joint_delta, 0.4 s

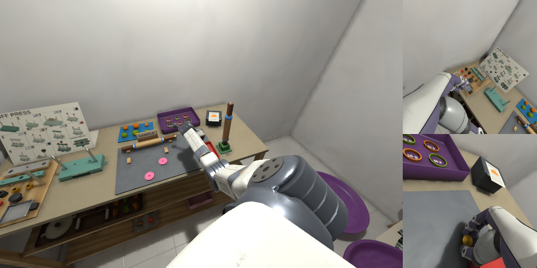R joints 31 18 14 56 -25 -72 64, 582 -553 25, 0 0 -100, 18 -98 0, 18, tips 15 28 124, 24 60 126, 6 62 125, -10 41 59, -21 41 53. L joints 33 52 4 123 61 -88 90, 540 297 466, 39 -71 -58, -79 -58 18, 96, tips 15 12 123, 21 -106 124, 4 -106 125, -13 -107 122, -28 -104 102. Torso joints 806. Base. Head -49 42. Camera 105 -63 723, 49 -56 -67, -75 -66 0

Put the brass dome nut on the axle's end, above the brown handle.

R486506507574524459445485t502513497i499493498m500495498r500501498l500501499 L500500501501500500500500 B500500500
